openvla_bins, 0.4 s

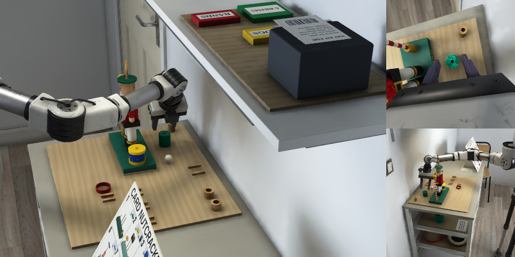R -91 -13 2025, -15 53 83, 95 -15 27, 52. Base. Camera 1044, -1 -88 -48

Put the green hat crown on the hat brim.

129 150 139 128 128 128 121 128 128 128
